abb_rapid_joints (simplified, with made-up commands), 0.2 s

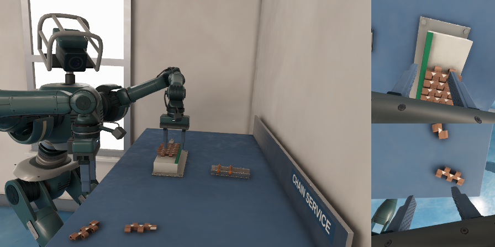R joints 128 61 -118 102 -72 92 2, 441 -330 119, 2 0 -100, 56 -83 1, 64. L joints 120 32 -111 101 -66 82 -7, 443 124 97, -1 0 -100, -93 -36 1, 55. Torso joints 257. Base. Camera 968 -861 446, -42 88 -23, 89 45 5
T_ROB_R: MoveAbsJ [128.2,61.3,-118.1,101.6,-72.3,91.7,2.4], v10, fine, tool0;
T_ROB_R: g_MoveTo 63.9;
T_ROB_L: MoveAbsJ [119.7,32.3,-111.2,100.9,-65.8,81.9,-6.9], v10, fine, tool0;
T_ROB_L: g_MoveTo 54.7;
Set_torso [256.9];
Set_base [0.0,0.0,0.0];

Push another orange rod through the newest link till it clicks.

T_ROB_R: MoveAbsJ [128.3,61.3,-118.1,101.6,-72.2,91.8,2.4], v10, fine, tool0;
T_ROB_L: MoveAbsJ [117.3,29.8,-112.1,88.8,-65.9,83.6,-17.2], v300, fine, tool0;
T_ROB_L: g_MoveTo 29.7;
